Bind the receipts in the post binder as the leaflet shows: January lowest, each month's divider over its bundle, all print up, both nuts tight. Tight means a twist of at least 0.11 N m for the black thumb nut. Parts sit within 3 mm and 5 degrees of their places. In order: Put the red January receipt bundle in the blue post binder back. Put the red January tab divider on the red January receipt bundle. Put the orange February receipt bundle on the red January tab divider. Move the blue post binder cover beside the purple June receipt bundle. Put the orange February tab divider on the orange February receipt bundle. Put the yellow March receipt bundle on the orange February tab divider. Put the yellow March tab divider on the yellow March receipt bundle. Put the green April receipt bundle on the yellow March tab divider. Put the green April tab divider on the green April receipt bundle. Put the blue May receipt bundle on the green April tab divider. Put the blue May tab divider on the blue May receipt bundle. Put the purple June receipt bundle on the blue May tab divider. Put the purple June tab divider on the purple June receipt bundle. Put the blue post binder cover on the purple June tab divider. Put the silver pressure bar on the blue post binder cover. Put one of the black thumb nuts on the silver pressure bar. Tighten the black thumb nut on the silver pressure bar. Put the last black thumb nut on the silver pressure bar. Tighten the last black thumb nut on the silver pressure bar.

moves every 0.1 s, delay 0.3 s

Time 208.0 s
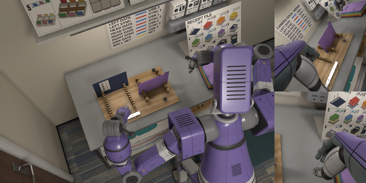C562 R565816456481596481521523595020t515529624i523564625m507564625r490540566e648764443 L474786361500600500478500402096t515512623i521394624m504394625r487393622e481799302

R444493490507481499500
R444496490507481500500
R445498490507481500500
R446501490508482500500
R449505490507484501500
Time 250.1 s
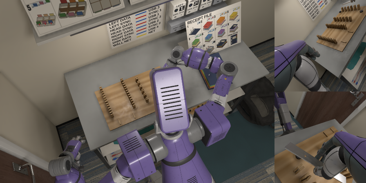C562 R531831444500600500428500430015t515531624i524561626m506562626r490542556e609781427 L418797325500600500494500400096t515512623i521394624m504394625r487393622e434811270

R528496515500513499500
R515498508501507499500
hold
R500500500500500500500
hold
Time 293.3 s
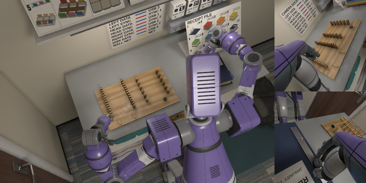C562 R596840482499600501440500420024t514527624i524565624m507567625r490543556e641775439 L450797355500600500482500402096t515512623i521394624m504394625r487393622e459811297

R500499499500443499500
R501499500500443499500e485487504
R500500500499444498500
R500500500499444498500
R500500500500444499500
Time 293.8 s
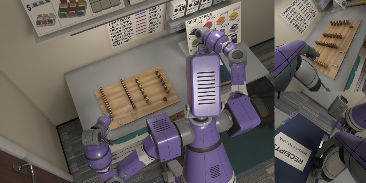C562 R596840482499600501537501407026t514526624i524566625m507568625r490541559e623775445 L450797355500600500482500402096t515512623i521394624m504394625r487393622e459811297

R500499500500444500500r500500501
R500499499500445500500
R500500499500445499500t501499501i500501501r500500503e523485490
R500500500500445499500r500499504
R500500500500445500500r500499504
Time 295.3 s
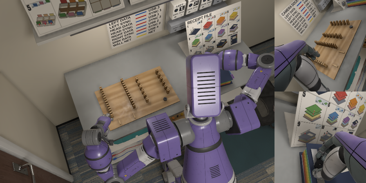C562 R596840482500600500532500595027t515526625i524568625m507568625r490540566e654767431 L450797355500600500482500402096t515512623i521394624m504394625r487393622e459811297

Rm500496500
Rt500500499i500495500m500496500
Rt500500499i500495500m500496500
Rt501509498i499497499m500498499
Rt502525492i498492496m500492496r500501498
Rt503527491i498492497m500491496r500500497
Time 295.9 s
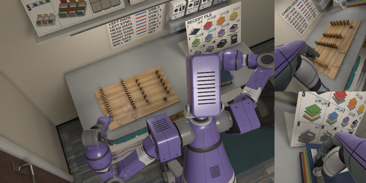C562 R596840481500600500533500595019t515529625i524563625m506564625r490540566e654767431 L450797355500600500482500402096t515512623i521394624m504394625r487393622e459811297

R500500500500504500500t502523493i499493498m499492497
R501500501500522500500t502525491i499491497m499489496r500500497
R501500502500542500500t502528488i498489495m499487494r500500497
R501500502500553500500t503531486i498487494m500485493
R501500502500555500500t503533485r500501497e460502524
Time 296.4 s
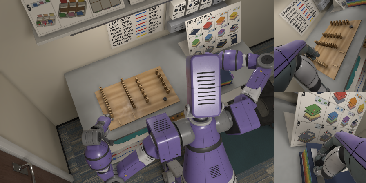C562 R596840481500600500534500594014t515532624i523559625m506563625r490540563e654767431 L450797354500600500482500402096t515512623i521394624m504394625r487393622e459811297

R502500500500556499500t503534483i497488495m499483491
R502500499500554499500t502533484r500501497e465503516
R501500499499554500500t502532485i497490496r500501497e469501512
R501500498499554500500t501530486m500483492e472498509
R500500498500554500500
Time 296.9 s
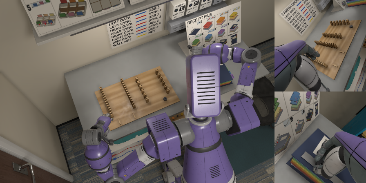C562 R596840482499600500595500532010t516534624i524556623m506563625r490541559e635769441 L450797355500600500482500402096t515512623i521394624m504394625r487393622e459812297

R500500498500554500500
R500500499500553500500t499528487r500501499
R499500499500554500500
R498500499500553501500t498527488i499490496m501484492
R498500499500555501500e513505496
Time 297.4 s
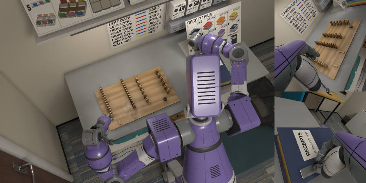C562 R597840482500600500579500438009t518535623i522557624m504563624r490542556e622771445 L450797355500600500482500402096t515512623i521394624m504394625r487393622e459811297

R498500500500555501500
R498500500501554500500t497525489i498491497m501483492
R497500500501555500500
R498500501501554501500
R498500502501554501500i499492497
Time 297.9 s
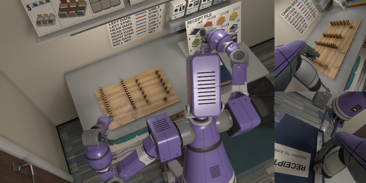C562 R597840481500600499491500400009t517536623i523557624m505564625r490543555e626776444 L450797355500600500482500402096t515512623i521394624m504394625r487393622e459812297

R498500501501551501500t501524490i499494498
R499500501501533501500t502523491i499495498
R500500502501512501500t503522491i499496498
Rt504521492i499497499m498482492
Ri499498499
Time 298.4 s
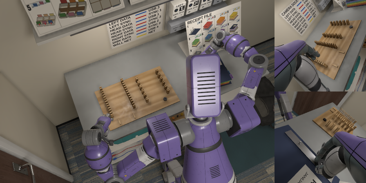C562 R596840481501600499412500452010t512536623i523555623m507566625r490543555e650775434 L450797354500600500482500402096t515512623i521394624m504394625r487393622e459812297

hold
Rt502511496i500498499m500490496
Rt499500500i500499500m501500500
Rt500499500i500501500m501501500
Rt500498500m500501500
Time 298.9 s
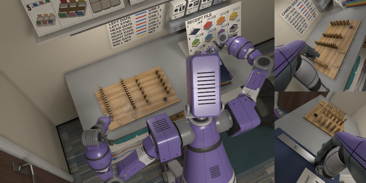C562 R596840480500600499408499462010t512535623i523555623m506566625r490543555e653775432 L450797354500600500482500402096t515512623i521394624m504394625r487393622e459811297

Rt500498500i500502500m500501500
Rt500497500i500503500m500502500
Rt501490501i501512501m499508500r500498504
Rt502490500i501517501m499510499r500499505
Rt503492501i500518502m499506500r500500506
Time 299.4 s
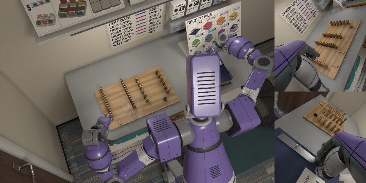C562 R597840481500600499408499462015t511532623i523557624m507569625r490543555e653775432 L450797355500600500482500402096t515512623i521394624m504394625r487393622e459811297

Ri499508501m500499500r500499506
R500500500i499500500m500496500
Rt501499500i500497500m500496500r500498504
R500496500
R500489500
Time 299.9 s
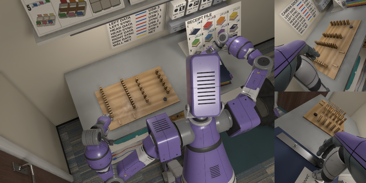C562 R596840481500600500408500462039t514522625i524575625m507576625r490541563e653775433 L450797355500600500482500402096t515512623i521394624m504394625r487393622e459811297

R500484500m500499500
R500483500
R500486500
hold
hold
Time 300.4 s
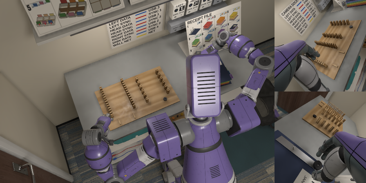C562 R596835481500600500408500461036t515521624i524572625m507573625r490540566e653774432 L450797355500600500482500402096t515512623i521394624m504394625r487393622e459811297

R500500500
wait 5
R499500501500489500500t500503500i500499500m500499500
R499500501500477500500t501507499i500497500m500497499r500501499
R498501502500466500500t500503500i500499500m500499500r501500500
R498502502500459500500t500499500
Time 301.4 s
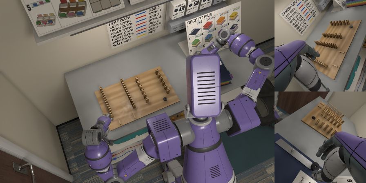C562 R596832481500600500408500460036t515521624i524572625m507572625r490540566e653773432 L450797355500600500482500402096t515512623i521394624m504394625r487393622e459811297

R498501502500455499500r500500501
R498500501500456499500
R498500501500463499500
R499500501500473499500t500499500
R500500501500485499500
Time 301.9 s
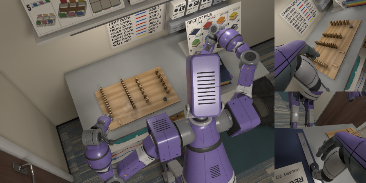C562 R595833482499600500455500411033t515523624i524571625m507571625r490540566e636774441 L450797355500600500482500402096t515512623i521394624m504394625r487393622e459811297

hold
hold
hold
R500508500
R500516500
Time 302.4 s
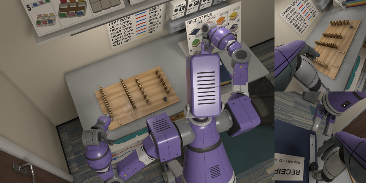C562 R595833482500600500487500401034t515522624i524571625m507571625r490540566e626775444 L450797355500600500482500402096t515512623i521394624m504394625r487393622e459811297

R500517499
R500513500
R500507500
R500503500
hold
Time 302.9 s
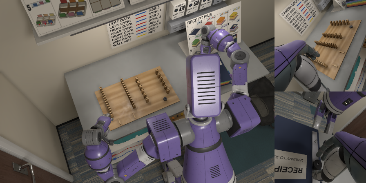C562 R595838482500600500487500401034t515522624i524571625m507571625r490540566e626777444 L450797355500600500482500402096t515512623i521394624m504394625r487393622e459811297

hold
R501500499t500503500i500497500m500497500e501496500
R501500498t500508500i500492500m500492500
Rt500512500i500488500m500489500
Rt500505499i500498499m500498499r500500499
Rt502517495i499493498m499493497r500500497
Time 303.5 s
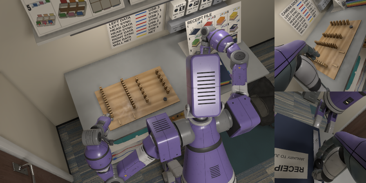C562 R595839482500600500487500401033t515523624i524571625m507570625r490540566e626777444 L450797355500600500482500402096t515512623i521394624m504394625r487393622e459812297

R500500500500502500500t503530487i498488495m499487493
R500500500500516500500t504534485i497484495m499484493r500500497
R500499499500532500500t504534483i497485494m499483492r500500497
R500499499500540501500t504532485i498487495m499484493
R499499499500537501500t506533484m499483492r500500497
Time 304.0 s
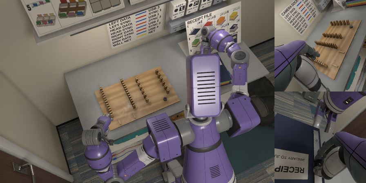C562 R596840482500600500486500401014t516532623i524561624m506563624r490540564e626777444 L450797355500600500482500402096t515512623i521394624m504394625r487393622e459812297

R498499500500524501500t508534483i498487495m500481491r500501497
hold
Rt510533484i498489496r500501497
hold
R498499501500501500500t510530486i498491496m498482492r500501498
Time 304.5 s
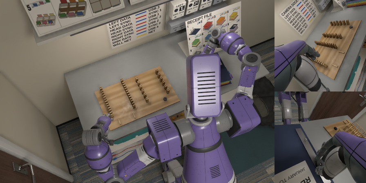C562 R596840481500600500435500424012t511534623i524558624m506564625r490541560e640777439 L451797355500600500482500402096t515512623i521394624m504394625r487393622e459812297

R498499501500508500500t510529486m498483492
R498499500501513500500t510528487i498492496r500501499
R499499500501510500500t510528488
Rt511528487
Rt511530487
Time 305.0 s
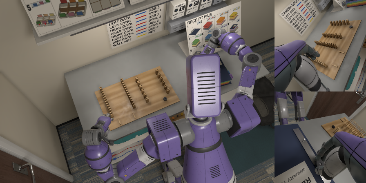C562 R596840481500600499430500428013t512533623i523558624m508564625r490542556e641777439 L450797355500600500482500402096t515512623i521394624m504394625r487393622e459812297

hold
R499499501500502500500t511531485i498491496m497481490
R499499501500508500500
R499499501500513500500
R499499501500511500500t512533484i498490496
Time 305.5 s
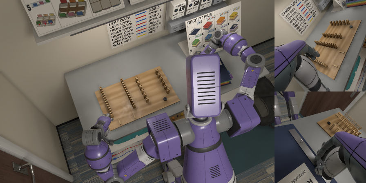C562 R596840481500600500424500435013t512533623i524558623m508564625r490543556e644777437 L450797355500600500482500402096t515512623i521394624m504394625r487393622e459812297

Rt512534483i497490496m498480490
Ri497489496m499479490
R499499500t513534483m500481491
Rt510526489i498491496m501486494
Rt503510497i499496499m498494498
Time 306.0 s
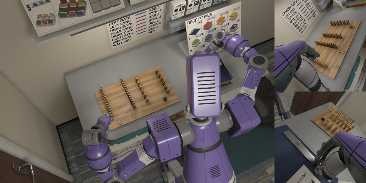C562 R596840481500600500416500446012t512534623i524558623m505563624r490543556e648777436 L450797355500600500482500402096t515512623i521394624m504394625r487393622e459812297

Rt499500500i500500499m499500500
Rt500499500i500501500m499501500
Rt501499500i500502500m499502500
Rt501499499i500503500m499502499
Rt501494500i500507501m499506500r500499502
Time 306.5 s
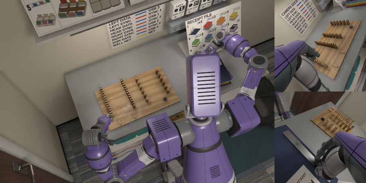C562 R595839481500600500416500446015t511531623i524559624m505564625r490543556e648777436 L450797355500600500482500402096t515512623i521394624m504394625r487393622e459812297

Rt502490500i500512501m501508500r500499505
Rt502491501i499510501m502506501r500499505
Rt502495501i499505501r500499506
R500498500t501499501r500499505
R500488500m501500500r500499504
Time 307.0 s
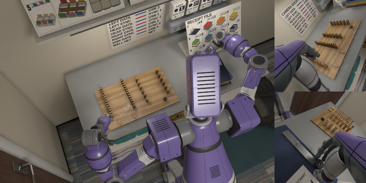C562 R595839481500600500416500446031t513524623i524569625m504571624r490542559e648777436 L450797355500600500482500402096t515512623i521394624m504394625r487393622e459812297

R498479498500498500500r500499503
R483483487500490500500e497489501
R467491476500481500500r500500501e489491507
R458497470500476500500
R455499467500475500500
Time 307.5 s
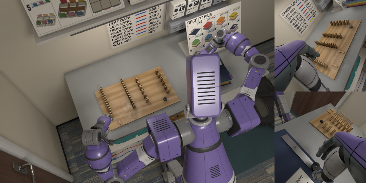C562 R594834481500600500417500444036t514521624i523572626m506572625r490540566e648775435 L450797355500600500482500402096t515512623i521394624m504394625r487393622e459812297

R455500467500475500500
R455500467499475500500
R454501467499475500500
R454501466500475501500e463497514
R455500467500475501500
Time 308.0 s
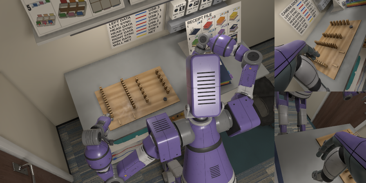C562 R573832463500600501449501414036t514521624i523572626m506572625r490540566e639772440 L450797355500600500482500402096t515512623i521394624m504394625r487393622e459811297

R454499466500474500500
R456500468500475500500
R455500467500475500500
R457502468499476500500
R459506470499477500500
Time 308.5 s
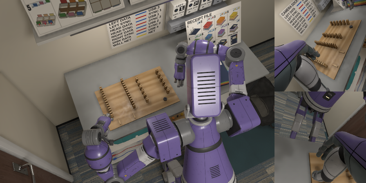C562 R550832443500600501494501400036t514521624i523572626m506572625r490540566e618771445 L450797355500600500482500402096t515512623i521394624m504394625r487393622e459811297

R469517478500481501500
R483528487500487501500
R494532494500492500500e484514497
R498527499500495500500
R500516501
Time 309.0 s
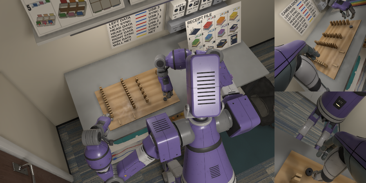C562 R531837427500600500534500406036t514521624i523572626m506572625r490540566e591774444 L450797355500600500482500402096t515512623i521394624m504394625r487393622e459811297

R500505500
hold
hold
R501510500
R501520500
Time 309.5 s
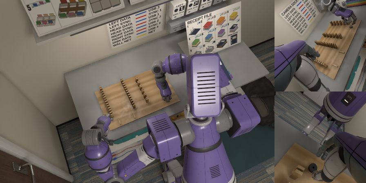C562 R530847426500600500540500408036t514521624i523572626m506572625r490540566e586780443 L450797355500600500482500402096t515512623i521394624m504394625r487393622e459811297

R501522500
R501517500
R500509500
R500504499
hold
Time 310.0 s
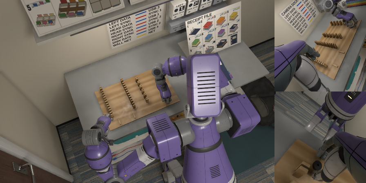C562 R531854426500600500540500408036t514521624i523572626m506572625r490540566e585783442 L450797355500600500482500402096t515512623i521394624m504394625r487393622e459811297

R500500500
Rt501504500i500497500m500498500
Rt501509500i500494500m500492500
Rt500505500m500490501
Rt500505500i500494500m500496500
Rt500505500i500495500m500496500
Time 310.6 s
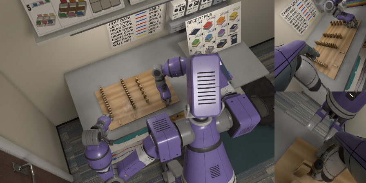C562 R531855426500600500540500408035t515522625i523571626m506572625r490540566e585785442 L450797355500600500482500402096t515512623i521394624m504394625r487393622e459811297

Rt501510498i500495499m500496498r500500499
Rt502523492i499489496m499489495r500500497
Rt502525491i498488496m499487495
R500498500t501521493i498490497r500500497
R500488500500497500500t501515495i498492498m500490497r500500497
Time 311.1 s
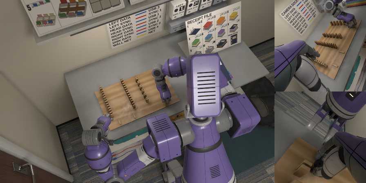C562 R531855426500600500540500408018t515530625i524563626m506563625r490540566e585785442 L450797355500600500482500402096t515512623i521394624m504394625r487393622e459811297

R500475500500494500500t500511496i499494498m501493497
R500462500500490500500t500509498i500496499m501495498r500500497
R503455501500486500500t499507498i500497499m500496498r500501497
R514459506500476500500t499507498
R528470513500466500500i499498499r500501497
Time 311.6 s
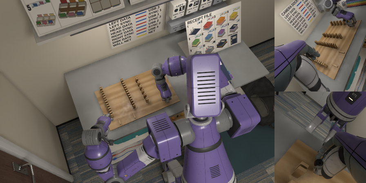C562 R531850426500600500544500410014t516532624i523561625m506562625r490540561e585782442 L450797355500600500482500402096t515512623i521394624m504394625r487393622e459811297

R539484518500460500500e516478502
R545494520500457499500e520471501
R547500521501456499500t501511497i499495499m500494498r500501499e523464498
R548500522501455499500t501513496i499494498m500493497e526461495
R549500522500455499500t501514496m500492497r500502499e535470495
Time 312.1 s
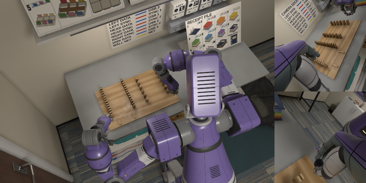C562 R541833431499600500581501442016t515531624i523562625m506562625r490541557e589769443 L450797355500600500482500402096t515512623i521394624m504394625r487393622e459812297

R549501521499455499500t500513496
R549500521500456499500t500512496m500493497
R549501521500456500500
R549501521500455500500
R548501521500455500500t501513496e581511473
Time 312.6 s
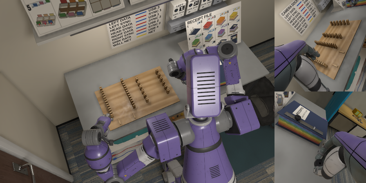C562 R565832444499600500598501520015t515532624i523561625m506562625r490543556e606754443 L450797355500600500482500402096t515512623i521394624m504394625r487393622e459812297

R547500520501455500500t501515495i499494498m500492497e589530461
R546501519501457500500e588540448
R536506513501466500500e565539450
R524510508501476500500e541529461
R512507504501487500500
